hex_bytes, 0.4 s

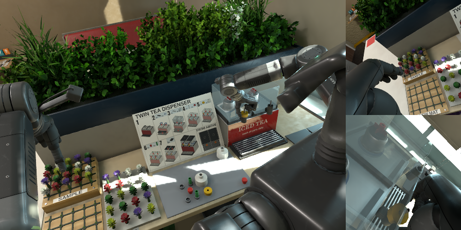R 263 656 908, 2 100 2, 91 -3 42, 22, tips 17 21 124, 15 71 125, 6 45 70, -10 42 62, -22 41 56. L -328 357 411, 0 100 0, 51 0 -86, 96, tips 15 12 123, 21 -106 124, 4 -106 125, -13 -107 122, -28 -104 102. Base. Camera 1670, -7 56 82, 99 13 0

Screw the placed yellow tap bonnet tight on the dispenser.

80C80180D800800800DC56DE8737FF9137948018008008008008008008008008007FE7F9803800800800000800800800800800800800800800800800800800800800800800800
